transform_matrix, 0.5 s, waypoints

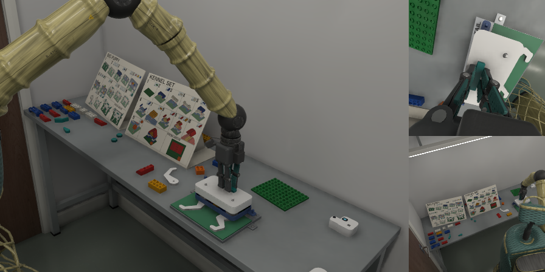R 813 -324 93, 0 -1 -100, -97 -23 0, 15. Base. Camera 170 -1220 781, 47 77 -43, 86 -51 3
matrix: 0.235 -0.972 -0.002 0.813 -0.972 -0.235 -0.008 -0.324 0.007 0.004 -1.000 0.093; gripper: 0.015
base: 0.000 0.000 0.000

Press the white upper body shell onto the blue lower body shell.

matrix: 0.235 -0.972 -0.002 0.812 -0.972 -0.234 -0.008 -0.324 0.007 0.003 -1.000 0.084; gripper: 0.008
